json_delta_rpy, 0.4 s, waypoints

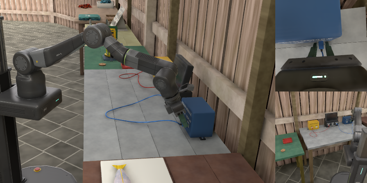R 877 -132 53, 42 18 -89, 39 -92 -1, 28. Base. Camera 970 -1398 679, -22 91 -36, 97 25 3

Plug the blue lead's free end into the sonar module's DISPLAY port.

{"arm": {"position": {"x": -29.1, "y": -7.4, "z": 30.0}, "rotation": {"roll": -0.1, "pitch": 0.3, "yaw": 0.1}}, "base": {"forward": 0.1, "left": 0.0, "turn_left": 0.0}}
